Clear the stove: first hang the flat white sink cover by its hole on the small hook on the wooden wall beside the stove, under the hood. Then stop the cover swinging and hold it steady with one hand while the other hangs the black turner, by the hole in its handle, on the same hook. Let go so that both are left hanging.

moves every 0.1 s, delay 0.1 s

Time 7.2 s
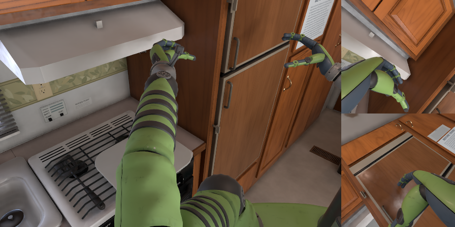C535 R604581462402494520520460589118t515472641i523610644m506610644e688546361 L513575439559523577572527436046t515497645i523436644m506436644e499578286

L512537506495518517500t500488501
L511538506495517517500t500499500i500502500m500501500
L511539506495517517500t500489501i499509497m500505498
L512540506494517517500t500497500i500501500m500501500
L512540506494517517500t500491501i499503499m500502499e491490518
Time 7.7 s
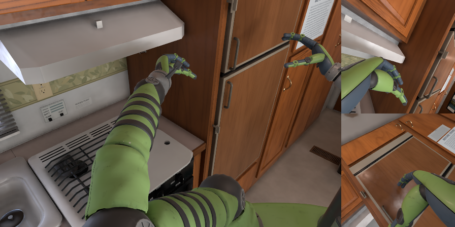C535 R604581462402494520520460589118t515472641i523610644m506610644e688546361 L518591440568543559547536419027t515483647i523442643m506439643e488579293

L512540506494518517500t500500499i501495502m500498501
L512539505494518517500
L512539504494518517500i501497501m500498501
L512540504494517517500i500499500
L512539504494517517500
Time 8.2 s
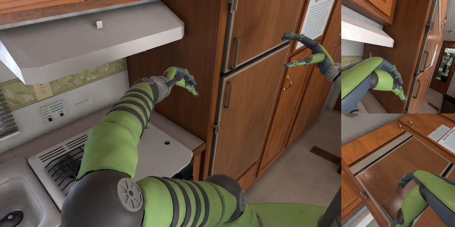C535 R604581462402494520521460589118t515472641i523610644m506610644e688546361 L523608440567564537516537408026t515479647i523438644m506438644e483574303

L511539504494517517500
L510534504494516515500
L509528503495513512500
L506519502497508508500
hold
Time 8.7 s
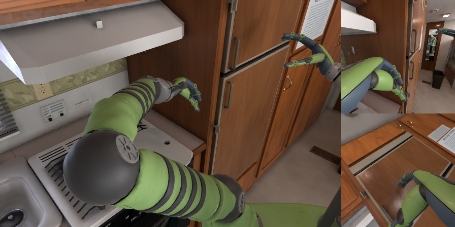C535 R604581462402494520521460589118t515472641i523610644m506610644e688546361 L526622440558579518489530405027t515479647i523438644m506437644e480567315

L501505501499502502500
hold
hold
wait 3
L501501503
L501502504
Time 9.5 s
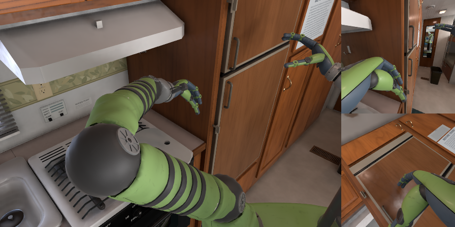C535 R604581462402494520520460589118t515472641i523610644m506610644e688546361 L527624440557581515485528405027t515479647i523438644m506437644e481566318

hold
hold
hold
L501502501500500501500
L502507502499503503500
L503513502498506506500
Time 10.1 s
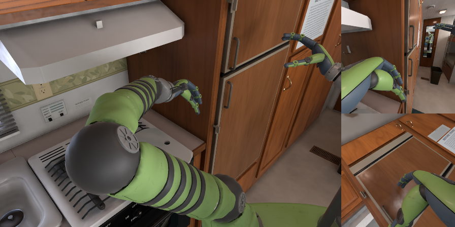C535 R604581462402494520520460589118t515472641i523610644m506610644e688546361 L527624440557581516485528405027t515479647i523438644m506437644e480566318

L505521503496511510500
L507527503494514513500
L508531503493517515500
L509533502493517515500
L509532502493518516500
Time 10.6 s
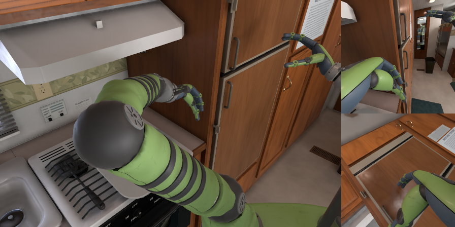C535 R604581462402494520521460589118t515472641i523610644m506610644e688546361 L528633440547588503468520407027t515479647i523438644m506437644e482561328

L509532501493517516500
L509531501492517517500
L509531500492517517500
L510530500493517517500
L510530499493517517500
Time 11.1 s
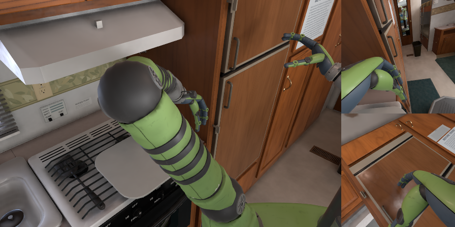C535 R604581462402494520521460589118t515472641i523610644m506610644e688546361 L530646439524596485444501417027t515479647i523438644m506437644e489552345

L510529498493516518500
L509528498493516518500
L509527497494516518500
L509526496494516518500
L510525495494516519500
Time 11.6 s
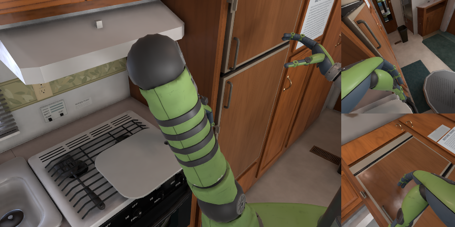C535 R604581462402494520521460589118t515472641i523610644m506610644e688546361 L533657437495596473430478433027t515479647i523438644m506437644e498547361

L510525495494515519500
L509524495494515519500
L508523494495515519500
L508522493495515519500
L507521493495515519500
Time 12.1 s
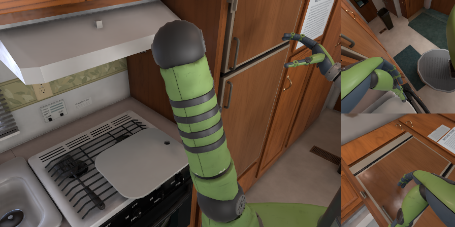C535 R604581462402494520521460589118t515472641i523610644m506610644e688546361 L534666434464588470426453452027t515479647i523438644m506437644e509545375

L506520493496515519500
L505519494496515520500
L504519494496514520500
L502518495496514520500
L501518497496514520500e550504521
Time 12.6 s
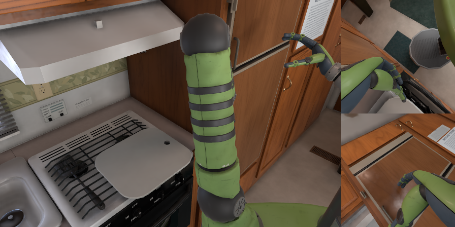C535 R605581462402494520521460589118t515472641i523610644m506610644e688546361 L535673431436573475434431470027t515479647i523438644m506437644e524545386

L499517498496514520500
L498517499496514520500
L497516499496514520500
L496515500495514520500
L495515500496514520500
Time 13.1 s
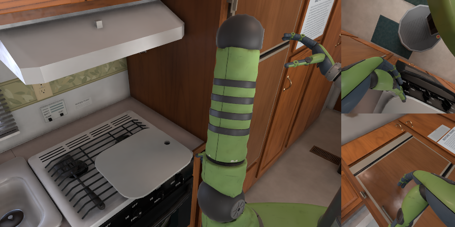C535 R605581462402494520521460589118t515472641i523610644m506610644e688546361 L534678430415550486452414486027t515479647i523438644m506437644e545548396

L494515501496514520500
L494514500496513520500
L494512500497511517500
L495509501498509513500
L496506501499505508500
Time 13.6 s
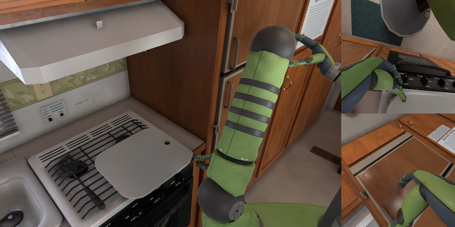C535 R605581462402494520521460589118t515472641i523610644m506610644e688546361 L531682431403524501476403498027t515479647i523438644m506437644e567557402

hold
L499502501499501501500
hold
hold
hold
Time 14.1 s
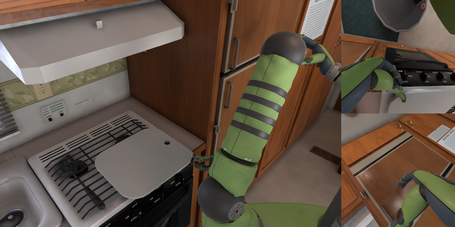C535 R605581462402494520521460589118t515472641i523610644m506610644e688546361 L530683431402517505483401500027t515479647i523438644m506437644e573560403

hold
hold
L499502500
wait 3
L493500502
L485499503
L475498504
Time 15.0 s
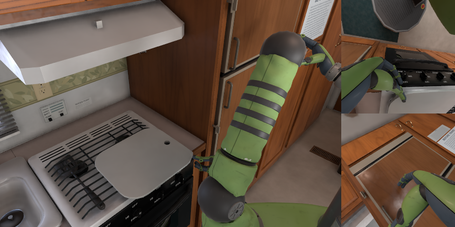C535 R605581462402494520521460589118t515472641i523610644m506610644e688546361 L530683431402517506483401501027t515479647i523438644m506437644e573560403

L469498504e489495499
L469498503
L472499503
L478500502
L484501502
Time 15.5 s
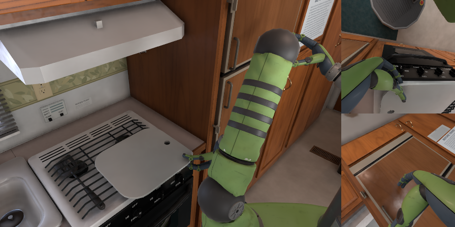C535 R605581462402494520521460589118t515472641i523610644m506610644e688546361 L519682432402517506483401501027t515479647i523438644m506437644e568558404

L491501502
hold
hold
Lt499497500i500503500m500502501
Lt499495500i500505500m500504501
Lt500495500i500505500
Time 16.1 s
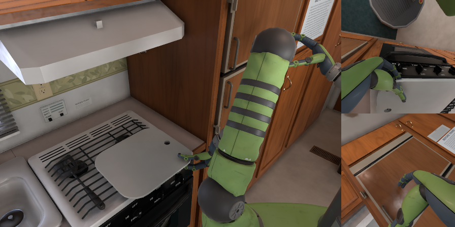C535 R605581462402494520521460589118t515472641i523610644m506610644e688546361 L515682432402517506483402501025t515479647i523438644m506439643e567558404

Lt500495500i500506500m500505500
Lt500501500i500506500m500505500
Lt500501500i500506500m500505500
Li500506500m500505500
Lt501491500i499505497m500502498
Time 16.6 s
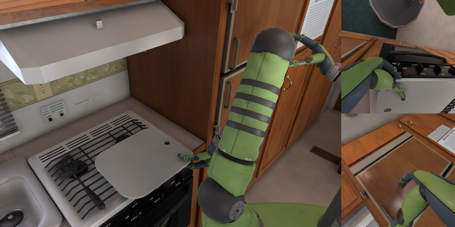C535 R605581462402494520521460589118t515472641i523610644m506610644e688546361 L515682432402517505483402501014t515476647i523447645m506446644e567558404

L499501501t502471498i497515493m500507496
Lt503453492i495523486m499512492
L500500501t504451489i494527484m499514492
L500493501i495530483m499517491
L500482501i496531483
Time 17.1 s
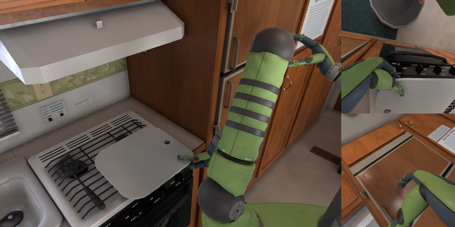C535 R605581462402494520520460589118t515472641i523610644m506610644e688546361 L515682432402518506482402501003t514465647i522447644m506446643e566558404

L500466501500500498500m499519491
L500453502499500496500
L500444502499500491500e430466445
L500442503499500488500
L501442503499500486500
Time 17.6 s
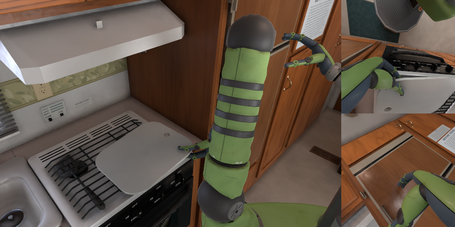C535 R605581462402494520520460589118t515472641i523610644m506610644e688546361 L515667433404528506472404501003t514464647i523446645m505445644e548547392

L501441503498500484500
L500439503498500483500
L499435504498500481500
L499432504498500480500
L499429504498499479500
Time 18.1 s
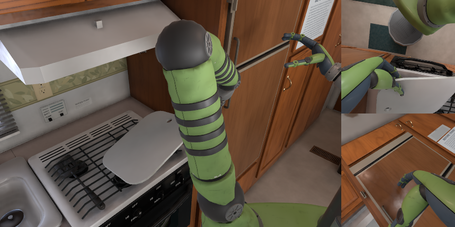C535 R604581462402494520520460589118t515472641i523610644m506610644e688546361 L516643433417555505445416503003t514464647i523446645m505445644e510544368

L499428504498499479500
L499428504499500479500e455521478
L498431505500500480500e462520483
L496437505505502484500
L493447506510503489500
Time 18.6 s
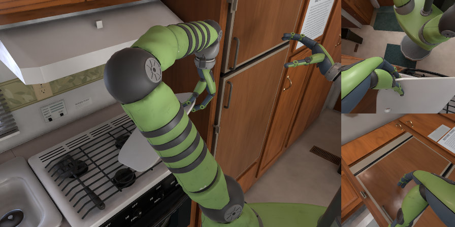C535 R604581462402494520520460589118t515472641i523610644m506610644e688546361 L516616434440580504420440504003t514464647i523446644m505446644e487552356

L491461506517505496500
L488473507521505501500
L487481508524505504500
L487485508524505504500
L487487509525505504500
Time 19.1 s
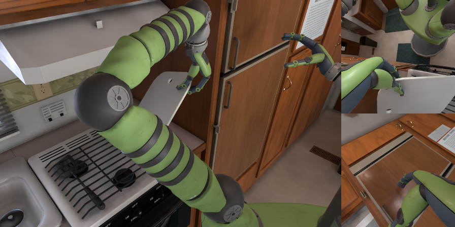C535 R604581462402494520520460589118t515472641i523610644m506610644e688546361 L512603438447580528416446495003t514464647i523446644m505446644e474562349

L486488510525506504500
L485489511525506504500e471533477
L484489512525506504500e472535478
L483491514525506503500
L482493516526506503500
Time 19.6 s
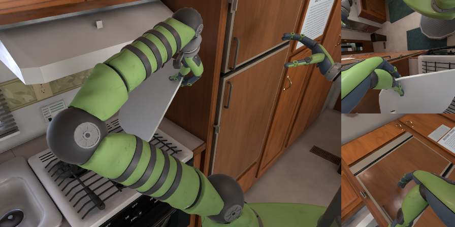C535 R604581462402494520520460589118t515472641i523610644m506610644e688546361 L506597443449564557416448483003t514465647i523446644m505447645e463574340

L481495518526506502500
R501501501 L481497520526506502500
L480498522525506501500e477544481
L480499525525506501500t503459489i493533481m501516490e477546484
L479500527525506500500
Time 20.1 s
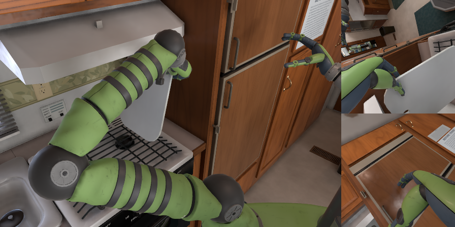C535 R604581462402494520520460589118t515472641i523610644m506610644e688546361 L498594452454541579414456473002t517465647i523446645m505449644e454589333

L478501531526506499500t499458489m500514491
L477502535526506498500
L476502540525506497500e482545503
L474504548524505496500e481545514
L473505555523505495500e481545526
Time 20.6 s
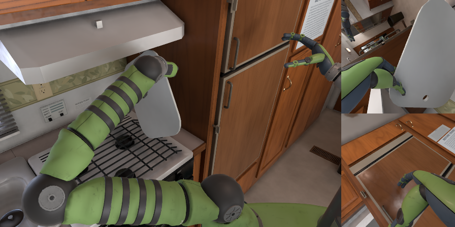C535 R604581462402494520520460589118t515472641i523610644m506610644e688546361 L489593466462513592410470467002t519465647i524446645m506450644e446606331

L473508561519504493500t496458490e482542537
L475509564515504491500e484539544
L479511563510503490500e488533548
L482512559506503490500t498458488i493531482e492527546
L486512553504502491500
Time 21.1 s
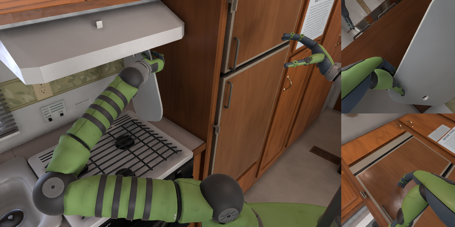C535 R604581462402495520521460589118t515472641i523610644m506610644e688546361 L478596490467496594406489467002t516465648i524448644m505448645e438622346

L489511545502502492500i494529483
L492509536502501494500
L494506526501501496500
L497503516501500498500
hold
